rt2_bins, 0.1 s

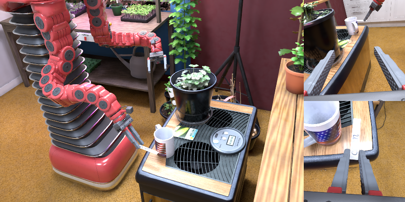R 579 -335 641, 64 -11 -76, -13 -99 3, 17. L 456 162 737, 40 -89 -23, -92 -39 -10, 80. Camera 1084 -1146 1499, -38 74 -56, 91 41 -8

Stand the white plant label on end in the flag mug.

0 130 130 142 119 129 138 216 128 128 128 128 128 128 0
